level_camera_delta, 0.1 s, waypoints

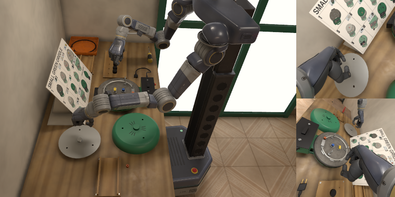R -94 924 1245, 0 100 1, -30 0 -95, 7, tips 17 31 106, 18 63 108, 6 43 74, -10 40 66, -22 39 60. L -226 987 826, 0 100 1, 92 0 -39, 8, tips 18 -31 106, 18 -64 108, 7 -44 74, -10 -40 66, -21 -39 59. Base. Camera 1092, 5 69 72, 100 -8 0

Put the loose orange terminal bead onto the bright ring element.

R500501500500499500499t500500500i500500500m500500500r500500500l500500500 L475516462499475501499t500500500i500500500m500500500r500499499l500500500 B500500500
